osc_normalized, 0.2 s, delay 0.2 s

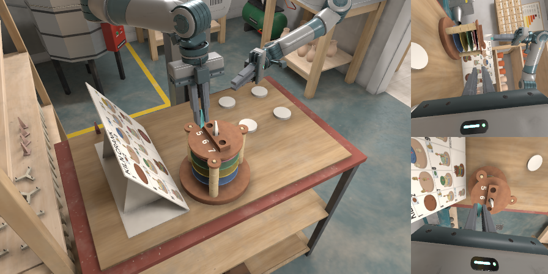R 768 -346 1103, 16 0 -99, 5 100 1, 13. L 557 -106 1005, 40 -91 -6, 2 -5 100, 14. Base. Camera 1323 -612 1640, -64 32 -70, 45 89 -1

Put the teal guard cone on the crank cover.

[0.045, 0.046, -0.048, 0.000, 0.000, 0.000, 1.00, 0.001, 0.002, 0.000, 0.000, 0.000, 0.000, 0.79, 0.000, 0.000, 0.000]
